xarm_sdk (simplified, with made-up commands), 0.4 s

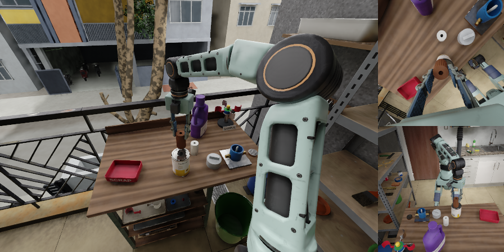R 517 135 224, 0 1 -100, -42 -91 -1, 43. Base. Camera 7 130 642, 80 -5 -60, -6 -100 0
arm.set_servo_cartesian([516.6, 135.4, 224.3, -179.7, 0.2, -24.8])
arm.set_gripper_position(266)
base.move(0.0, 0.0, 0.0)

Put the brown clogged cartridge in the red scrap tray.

arm.set_servo_cartesian([506.6, 237.0, 214.6, -179.3, 0.3, -24.8])
arm.set_gripper_position(211)
base.move(-0.1, -0.1, 0.0)
